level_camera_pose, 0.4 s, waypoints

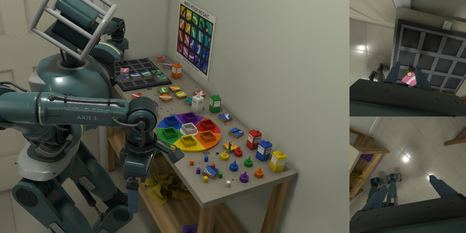R -39 623 661, 0 100 0, -17 0 -99, 110. L -254 854 1902, -1 100 1, 91 0 41, 39. Base. Camera 923, 4 53 85, 100 -7 0
R490656415500600500483500401110 L437714726499600501591500541039 B500500500

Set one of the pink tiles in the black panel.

L437712725499600501592501540060
